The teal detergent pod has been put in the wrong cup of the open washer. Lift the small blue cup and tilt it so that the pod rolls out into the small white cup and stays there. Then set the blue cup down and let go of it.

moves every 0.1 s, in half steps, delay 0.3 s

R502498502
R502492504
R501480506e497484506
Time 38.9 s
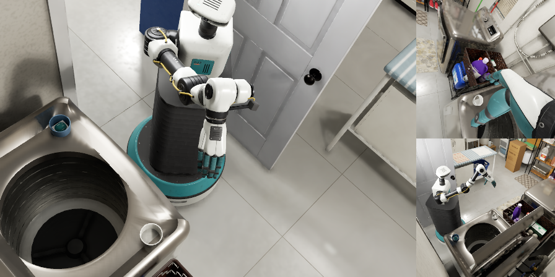C559 R556809411500600500499500400096t515488623i521606624m504606625r487607622l472604602e544823483

R501464506498500500500e499466508
R503450506e499450512
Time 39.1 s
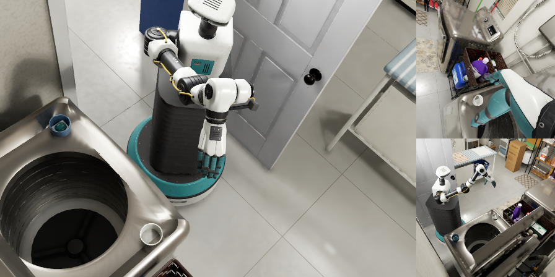C559 R556809411500600500500500400096t515488623i521606624m504606625r487607622l472604602e544822483

R503446506e497440514
R502442504e494428518
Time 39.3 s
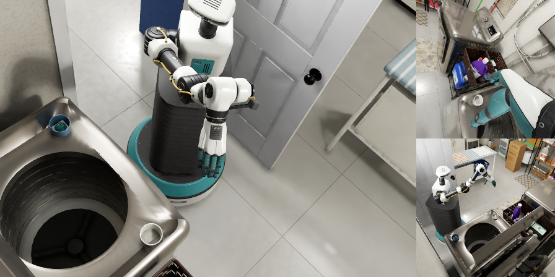C559 R556806411500600500500500400096t515488623i521606624m504606625r487607622l472604602e544819484

R502440500e492424519
R502444500e494428518
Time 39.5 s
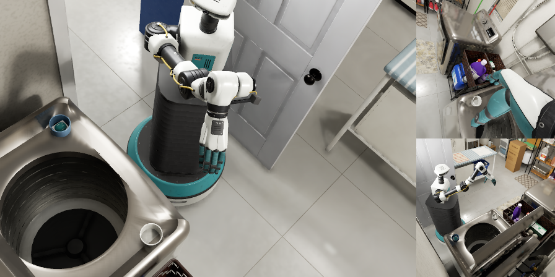C559 R556800412500600499500499400096t515488623i521606624m504606625r487607622l472604602e543813485

R502450500e497438514
R502454502e497446510
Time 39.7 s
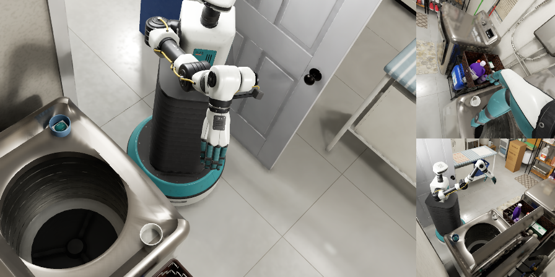C559 R556794412500600500500500400096t515488623i521606624m504606625r487607622l472604602e543805487

R502456502e497448510
R502460502e497452508
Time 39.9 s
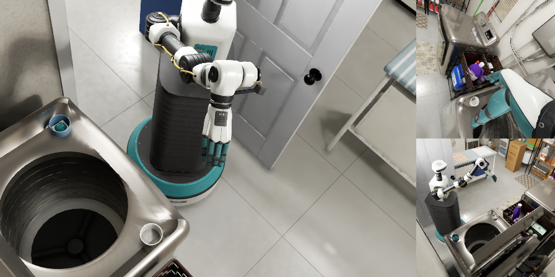C559 R556789412500600500500500400096t515488623i521606624m504606625r487607622l472604602e542798489

R502464502e499458506
R502462500e499458506
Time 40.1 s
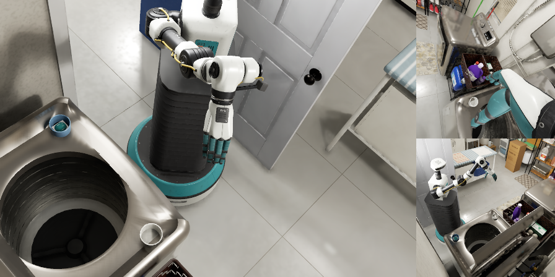C559 R556784412500600500500500400096t515488623i521606624m504606625r487607622l472604602e542793490

R502458500e499452506
R502454502e497444508
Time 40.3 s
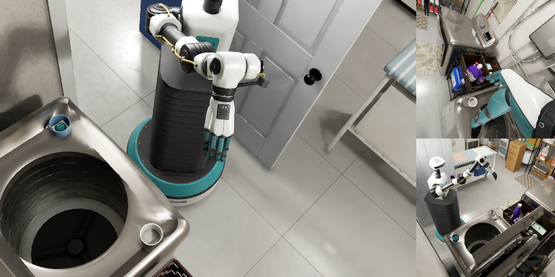C559 R556781412500600500499500400096t515488623i521606624m504606625r487607622l472604602e542788491

R502458502e499450508
R504466502e500464502
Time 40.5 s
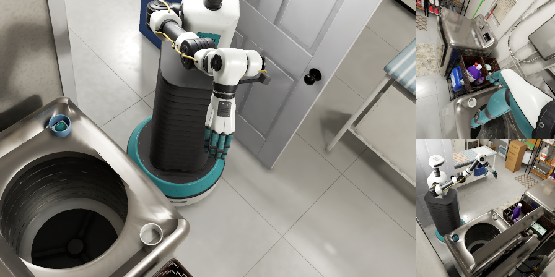C559 R556777411500600500499500400096t515488623i521606624m504606625r487607622l472604602e542783491

R504480500e503484492
Re503498490
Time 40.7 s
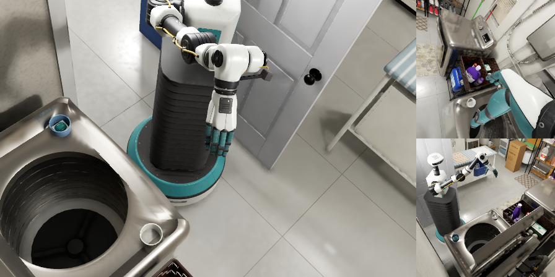C559 R556772411500600500499500400096t515488623i521606624m504606625r487607622l472604602e541778492

hold
hold
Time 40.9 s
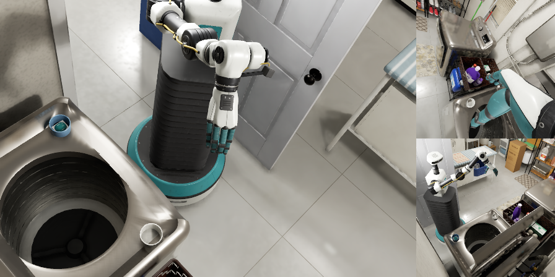C559 R556770411500600499499499400096t515488623i521606624m504606625r487607622l472604602e542776492

hold
R501494506500500500500
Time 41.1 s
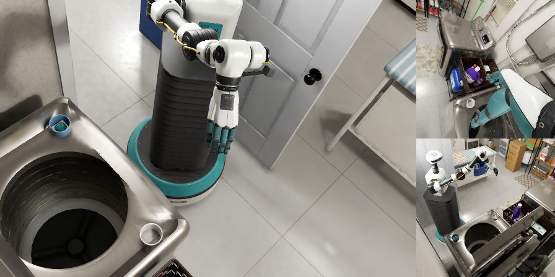C559 R556770411500600500500500400096t515488623i521606624m504606625r487607622l472604602e542777491

Rt500502501i500498501m500498500r500498500l500498501
R490506497502504498500t500505501i500495501m500495500r500495500l500497502
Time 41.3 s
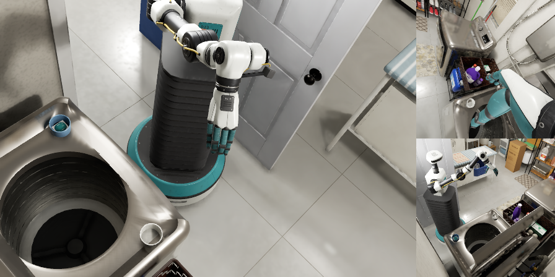C559 R556771411500600500500500400096t515488623i521606624m504606625r487607622l472604602e542777491

R477520486503510494500t500504501m500495500
R462540473505516488500t500506501i500498501m500499500l500498501
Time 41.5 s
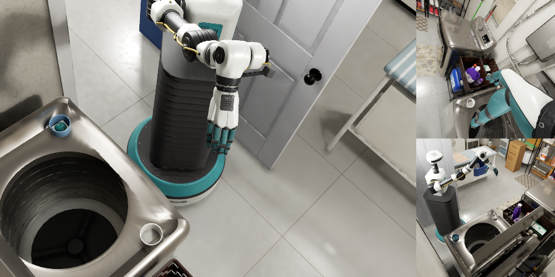C559 R556770411500600500500500400096t515488623i521605624m504606625r487606622l472604603e542777491

R451556466505522484500t500501500m500499500
R437568462506526482500
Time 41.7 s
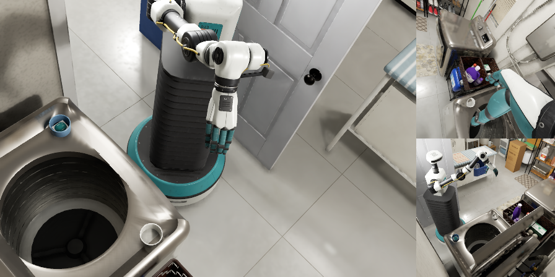C559 R554773410502600501496501400094t515492624i521601625m504602625r488602622l472602604e541778490

R433576464506530480500t500498500
R429582468508532481500
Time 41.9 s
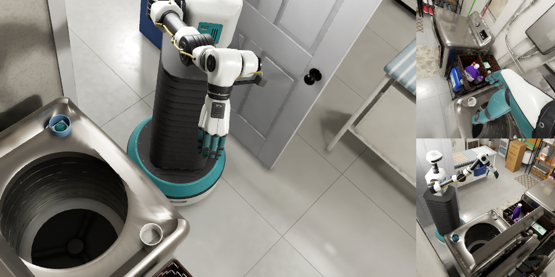C559 R549778406508600503489503401092t515495625i521601626m504602625r488602622l472600604e538782487

R428584472508532483500
R426584477507532485500
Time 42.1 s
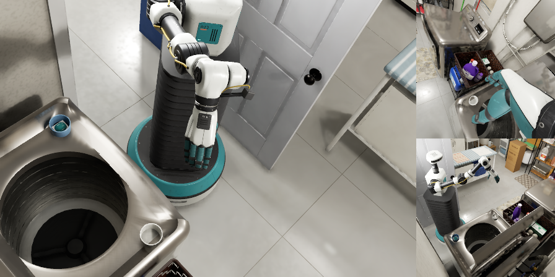C559 R543786402515599503479507402093t515493624i521601626m504601625r488602622l472600604e534789484

R427584482507532487500
R427586488507532489500
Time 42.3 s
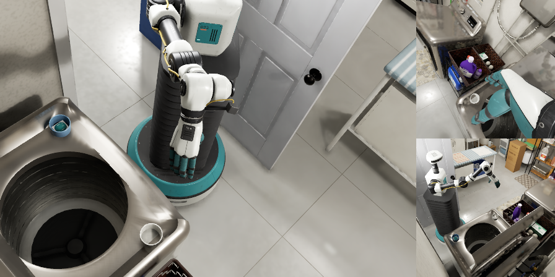C559 R535795398522597504469511406094t515493624i521601626m504601625r488602622l472600604e530796481

R426586492505532490500
R428586496505532490500
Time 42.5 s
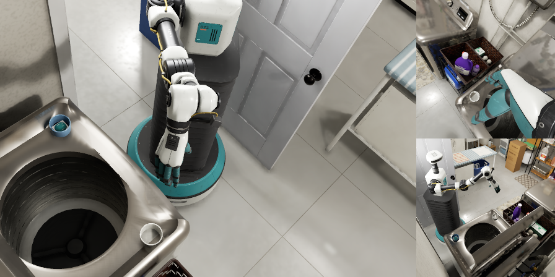C559 R528804396527596504459516410094t515493625i521601626m504601625r488602622l472600604e527803480

R428584502505532492500
R427584508505532492500
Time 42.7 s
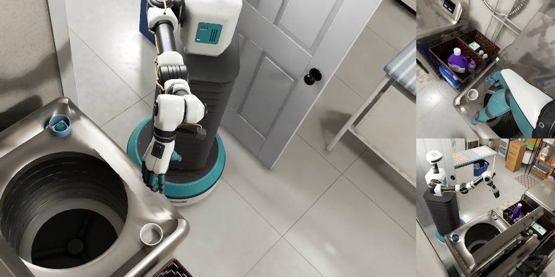C559 R520814395532595503450519416094t515493625i521601626m504601625r488602622l472600604e523811479

R425584511505532494500
R424584515506532497500
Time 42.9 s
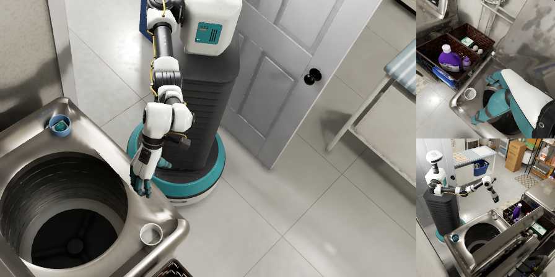C559 R512823394535594500441522422094t515493625i521601626m504601625r488602622l472600604e519818479

R426584522506532497500
R427582528504530498500
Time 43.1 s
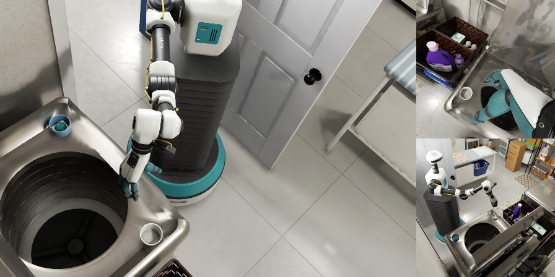C559 R504832395537593498433525430094t515493625i521601626m504601625r488602622l472600604e515826479

R425580532504530498500
R427576536502532500500
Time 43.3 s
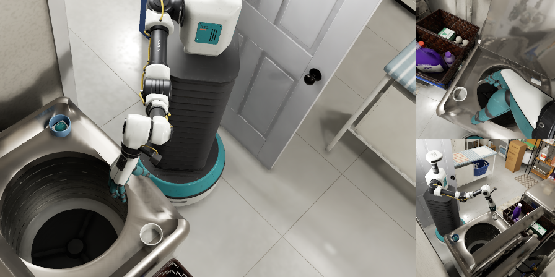C559 R497841397538592496426528439094t515493625i521601626m504601625r488602622l472600604e511832481

R426574540502532502500
R428574546504530504500
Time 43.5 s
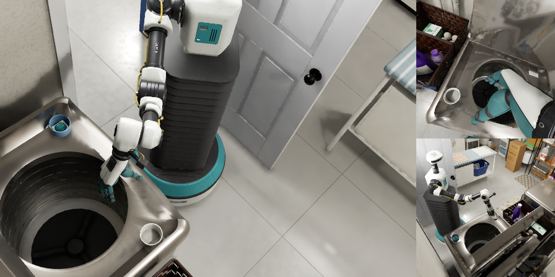C559 R488850399538592493420529447094t515493625i521601626m504601625r488602622l472600604e507840483

R427570550504530504500
R427568556502530504500
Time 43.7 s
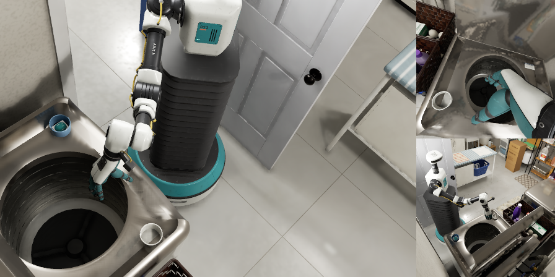C559 R481858403537592489414529457094t515493625i521601626m504601625r488602622l472600604e503847487

R426564560501532506500
R428560564501530508500
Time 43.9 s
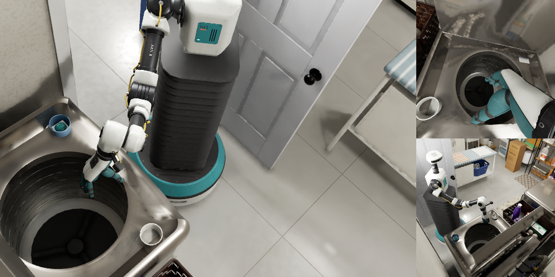C559 R473865408534593486410528467094t515493625i521601626m504601625r488602622l472600604e499853491

R430556566501530510500
R429552572501528512500
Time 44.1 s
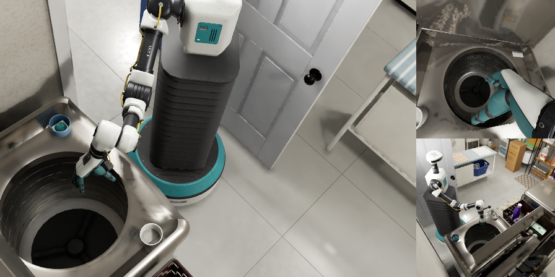C559 R467871412532593484407527474094t515493625i521601626m504601625r488602622l472600604e497856493

R431550576499528512500
R431544582499528514500
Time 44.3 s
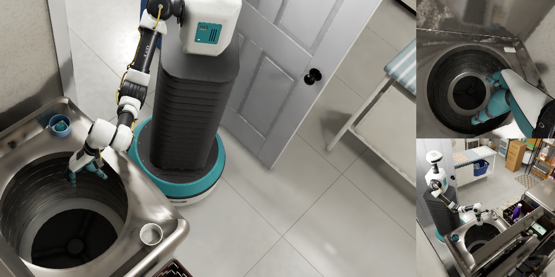C559 R457879420526595480404523487094t515493625i521601626m504601625r488602622l472600604e490864502

R434538585499526516500
R436530589498526518500
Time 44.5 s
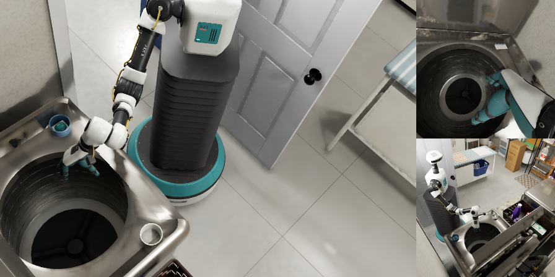C559 R449884427519595478402519497094t515493625i521601626m504601625r488602622l472600604e486869509

R440526593496524520500
R441518597496524522500
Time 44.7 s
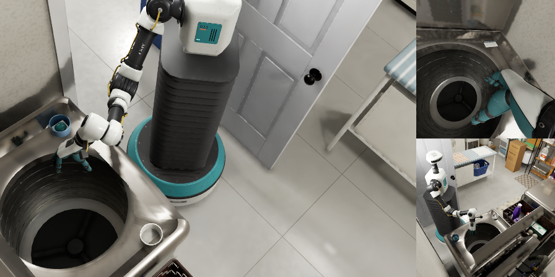C559 R442889436512596475401514506094t515493625i521601626m504601625r488602622l472600604e481874517

R447512600494522524500
R450504606494518526500
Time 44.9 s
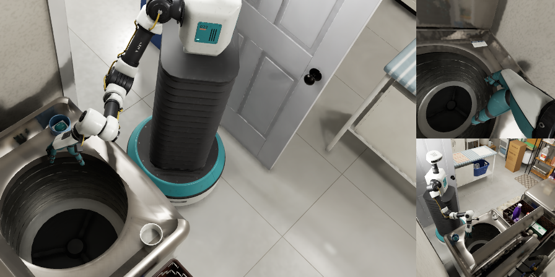C559 R435892445503596473401507515094t515493625i521601626m504601625r488602622l472600604e475877527

R458496607492514527500
R473486606489510529500
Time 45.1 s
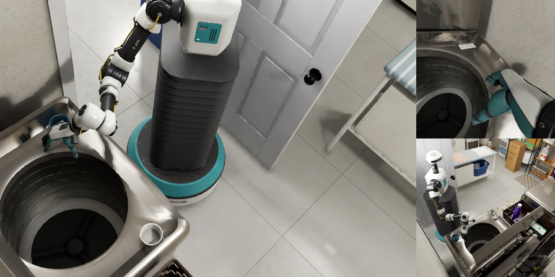C559 R429894455493596471403500523094t515493625i521601626m504601625r487602622l472600604e470878537

R489478605489506529500
R508476591490498523500
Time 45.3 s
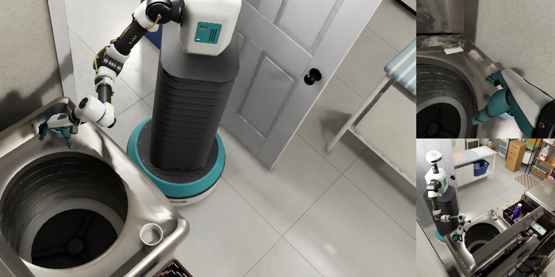C559 R424894466482594469404491528094t515493625i521601626m504601625r487602622l472600604e462876550

R523476576490492517500
R533482557493490511500
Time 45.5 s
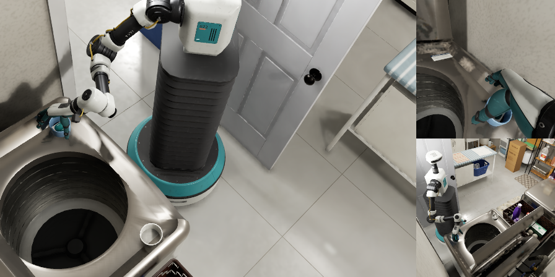C559 R421892477472590466406482531093t515493625i521601626m504601625r487602622l472600604e455871564

R535486541495490508500
R526492522498494502500
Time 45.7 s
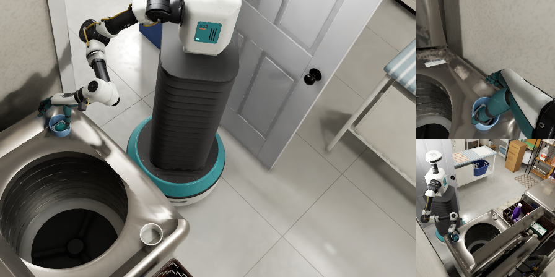C559 R423889485467586461407477529093t515493625i521601626m504601625r487602622l472600604e447861574

Re476454498
R502504498500500498500
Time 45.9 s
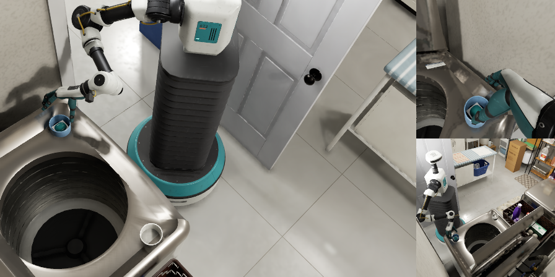C559 R426888490466584458407475526093t515493625i521601626m504601625r487602622l472600604e441851578

hold
hold
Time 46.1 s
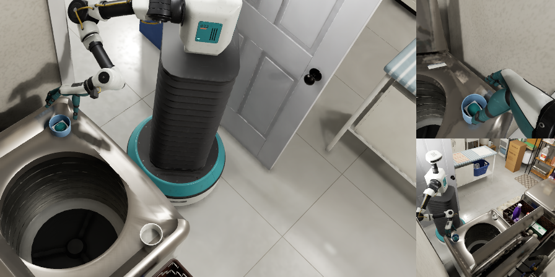C559 R427887490466584458407475526093t515493625i521601626m504601625r487602622l472600604e440849578

R500500500
hold
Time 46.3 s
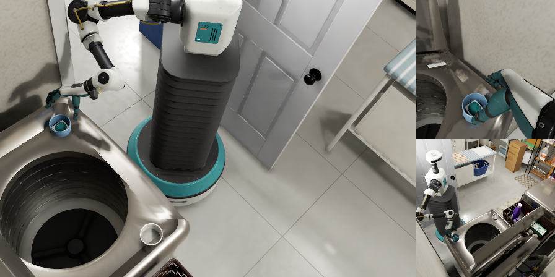C559 R428888490466584458407475526093t515493625i521601626m504601625r487602622l472600604e439848579

R504498500
R510496501
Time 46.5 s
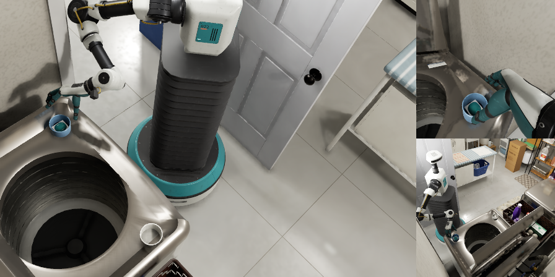C559 R428888490466584458407476526093t515493625i521601626m504601625r487602622l472600604e439848579

R516498503
R522496504
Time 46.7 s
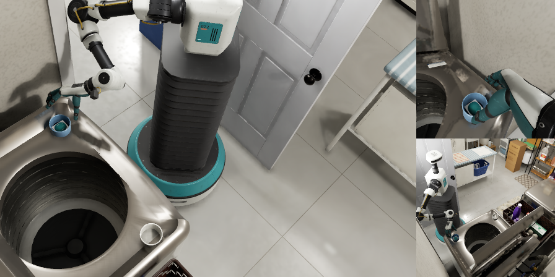C559 R428888490466584458406476526093t515493625i521601626m504601625r487602622l472600604e440848579

hold
hold
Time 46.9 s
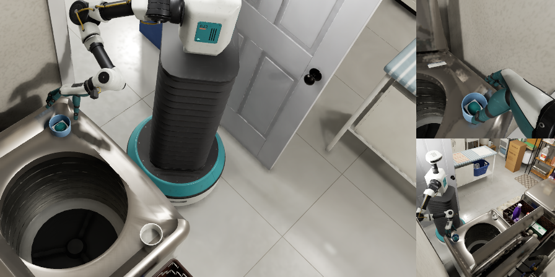C559 R428888491467584458406476526093t515493625i521601626m504601625r487602622l472600604e443854580

hold
hold
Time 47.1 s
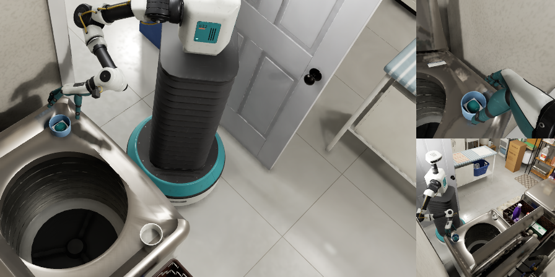C559 R430888492466584458406476526093t515493625i521601626m504601625r487602622l472600604e446858581

R493518491
R485538485
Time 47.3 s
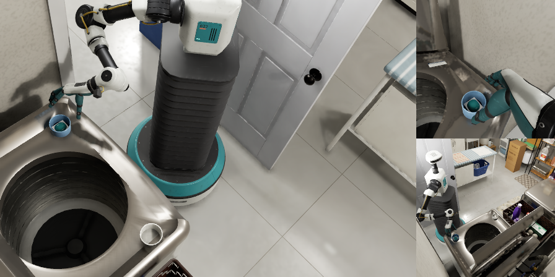C559 R430888491466584458407476526093t515493625i521601626m504601625r487602622l472600604e446858581

R482552480
R484554478
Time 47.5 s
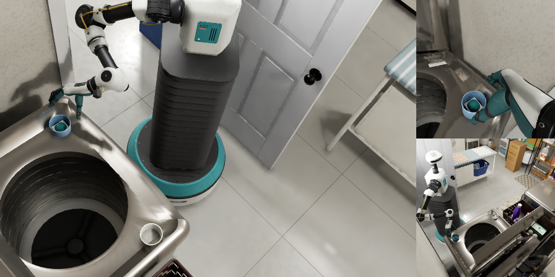C559 R430888491466584458406476526093t515493625i521601626m504601625r487602622l472600604e446858581

R486550479
R492542479
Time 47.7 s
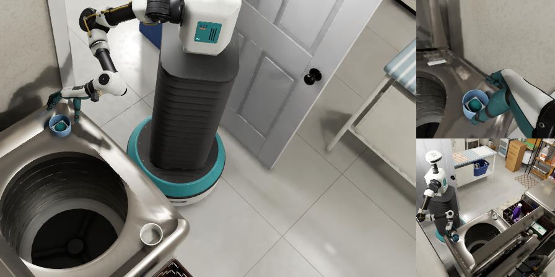C559 R427895489466584458406476526093t515493625i521601626m504601625r487602622l472600604e452865581

R495532484
R499522490
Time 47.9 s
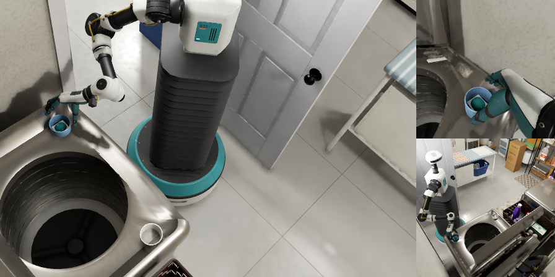C559 R426900487466584458406476526093t515493625i521601626m504601625r487602622l472600604e457870580

R501510494
hold
